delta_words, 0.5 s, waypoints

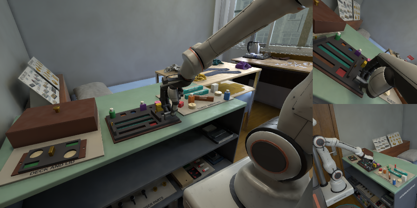R 47 357 654, -1 100 4, -44 -4 90, 19, tips 21 46 176, 34 87 178, 9 87 178, -14 58 85, -31 57 77. Base. Camera 419, -2 44 90, 100 5 0

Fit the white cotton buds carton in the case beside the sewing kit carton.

R right 56 up 40 away 59 ccw 1 open 16t500491500i500507500m500508500r500500507l502497506 B500500500
